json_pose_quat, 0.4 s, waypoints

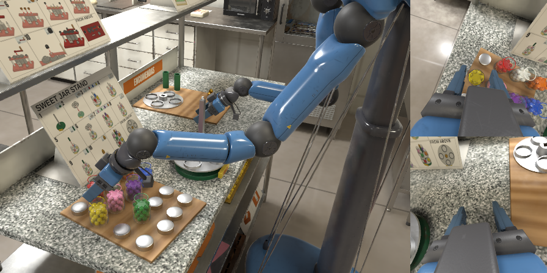R 506 -215 923, 77 0 -64, 0 -100 0, 62. L 717 391 978, 64 -8 -76, -12 -99 0, 55. Base. Camera 359 1175 1623, 7 -87 -50, -99 -11 4
{"right": {"position": [0.506, -0.215, 0.923], "rotation": [0.000, 0.906, -0.001, 0.424], "gripper": 0.062}, "left": {"position": [0.717, 0.391, 0.978], "rotation": [0.021, 0.938, -0.059, 0.342], "gripper": 0.055}, "base": [0.000, 0.000, 0.000]}

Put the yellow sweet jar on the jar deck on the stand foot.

{"right": {"position": [0.506, -0.215, 0.914]}, "left": {"position": [0.717, 0.391, 0.970]}}
